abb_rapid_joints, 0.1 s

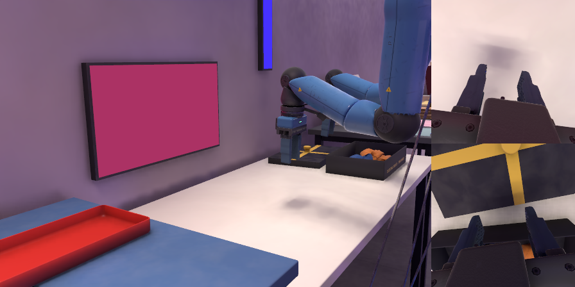R joints 28 17 88 4 -100 -31, 508 -427 125, 11 1 -99, 8 -100 0, 60. L joints -16 -4 117 0 -110 16, 396 126 139, 5 -2 -100, 0 -100 2, 45. Torso joints 743. Base. Camera -141 1178 403, 60 -78 -18, -79 -61 -3
T_ROB_R: MoveAbsJ [28.0,16.7,88.4,3.7,-99.6,-31.5], vmax, fine, tool0;
T_ROB_R: g_MoveTo 59.6;
T_ROB_L: MoveAbsJ [-15.7,-4.5,117.5,0.3,-109.8,15.8], vmax, fine, tool0;
T_ROB_L: g_MoveTo 45.1;
Set_torso [742.7];
Set_base [0.0,0.0,0.0];

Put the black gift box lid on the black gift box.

T_ROB_R: MoveAbsJ [27.9,22.2,79.3,4.1,-94.9,-32.0], vmax, fine, tool0;
T_ROB_L: MoveAbsJ [-15.7,-4.5,117.5,0.3,-109.8,15.7], vmax, fine, tool0;
